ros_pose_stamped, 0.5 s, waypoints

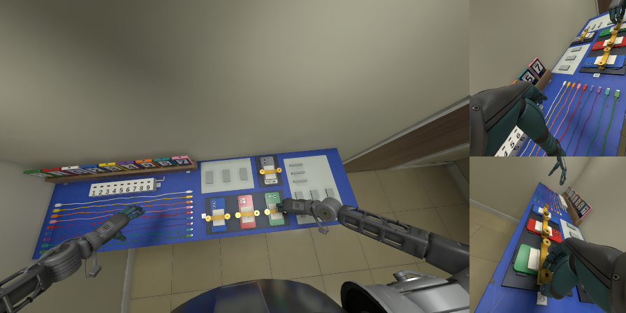R 213 -265 42, -1 0 -100, 37 93 0, 30, tips 12 24 124, 24 69 125, 6 69 125, -10 40 62. L 252 414 155, 0 0 -100, -82 57 0, 96, tips 15 12 123, 21 -106 124, 4 -106 125, -13 -107 122. Base. Head -9 69. Camera 215 -8 865, 36 -5 -93, -15 -99 0
right_pose: {position: {x: 0.2127, y: -0.2650, z: 0.0415}, orientation: {x: -0.188, y: -0.982, z: -0.001, w: 0.007}}
right_gripper: {position: 0.0301}
right_thumb: {thumb_x: 0.0117, thumb_y: 0.0240, thumb_z: 0.1240}
right_index: {index_x: 0.0243, index_y: 0.0689, index_z: 0.1252}
right_middle: {middle_x: 0.0062, middle_y: 0.0692, middle_z: 0.1248}
right_ring: {ring_x: -0.0099, ring_y: 0.0404, ring_z: 0.0621}
left_pose: {position: {x: 0.2522, y: 0.4142, z: 0.1554}, orientation: {x: 0.465, y: -0.885, z: 0.001, w: 0.002}}
left_gripper: {position: 0.0960}
left_thumb: {thumb_x: 0.0150, thumb_y: 0.0120, thumb_z: 0.1231}
left_index: {index_x: 0.0211, index_y: -0.1057, index_z: 0.1242}
left_middle: {middle_x: 0.0040, middle_y: -0.1062, middle_z: 0.1253}
left_ring: {ring_x: -0.0125, ring_y: -0.1069, ring_z: 0.1215}
base: {forward: 0.0000, left: 0.0000, turn_left: 0.000}
head: {pan: -0.151, tilt: 1.199}

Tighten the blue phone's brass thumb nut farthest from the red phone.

right_pose: {position: {x: 0.2127, y: -0.2650, z: 0.0635}, orientation: {x: -0.188, y: -0.982, z: 0.000, w: 0.007}}
right_thumb: {thumb_x: 0.0144, thumb_y: 0.0239, thumb_z: 0.1241}
right_index: {index_x: 0.0242, index_y: 0.0688, index_z: 0.1252}
right_middle: {middle_x: 0.0062, middle_y: 0.0693, middle_z: 0.1247}
right_ring: {ring_x: -0.0099, ring_y: 0.0404, ring_z: 0.0648}
left_pose: {position: {x: 0.2515, y: 0.4142, z: 0.1553}, orientation: {x: 0.465, y: -0.885, z: 0.001, w: 0.003}}
base: {forward: -0.0001, left: 0.0000, turn_left: 0.000}
head: {pan: -0.153, tilt: 1.199}
